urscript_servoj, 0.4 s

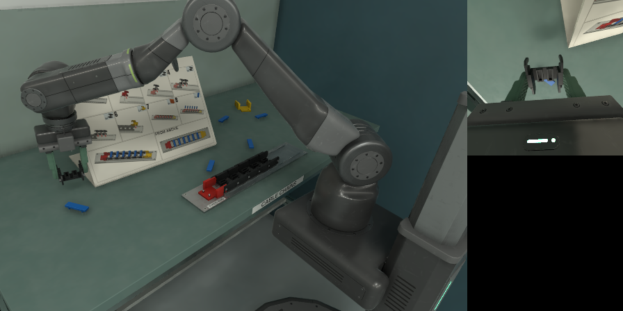R joints -53 59 50 0 71 63, 518 496 89, 0 1 -100, -17 -99 -1, 56. Torso joints 478. Base. Camera -262 686 593, 63 -59 -52, -65 -76 8
servoj([-0.9207, 1.0250, 0.8650, 0.0017, 1.2435, 1.0929])
rq_move(126)
set_torso([0.478])
set_base([0.000, 0.000, 0.0000])

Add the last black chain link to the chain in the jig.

servoj([-1.0056, 0.8011, 1.2893, 0.0095, 1.0454, 0.8881])
rq_move(149)
